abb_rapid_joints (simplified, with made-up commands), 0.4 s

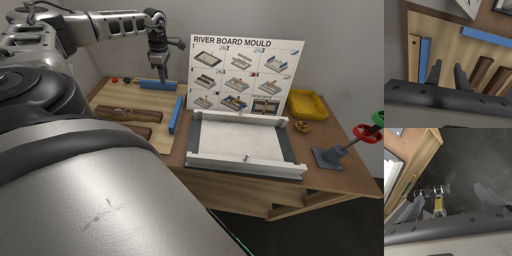R joints -27 126 32 117 -62 76 -138, 370 -281 261, 0 0 -100, 0 -100 0, 110. L joints 84 81 -92 80 -89 83 -54, 401 536 122, 0 -1 -100, -80 -61 1, 28. Torso joints 421. Base. Head 45 52. Camera 92 54 487, 43 44 -79, 71 -70 0
T_ROB_R: MoveAbsJ [-27.4,126.0,32.4,117.1,-61.6,76.0,-138.0], v10, fine, tool0;
T_ROB_R: g_MoveTo 110.0;
T_ROB_L: MoveAbsJ [84.4,80.9,-91.7,80.0,-89.3,82.8,-53.6], v10, fine, tool0;
T_ROB_L: g_MoveTo 28.0;
Set_torso [421.3];
Set_base [0.0,0.0,0.0];
Set_head [45.3,51.9];

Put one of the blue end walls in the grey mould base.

T_ROB_R: MoveAbsJ [-27.3,125.9,32.3,117.2,-61.6,76.1,-137.9], v10, fine, tool0;
T_ROB_L: MoveAbsJ [82.8,69.2,-97.2,51.6,-83.4,77.3,-71.3], v300, fine, tool0;
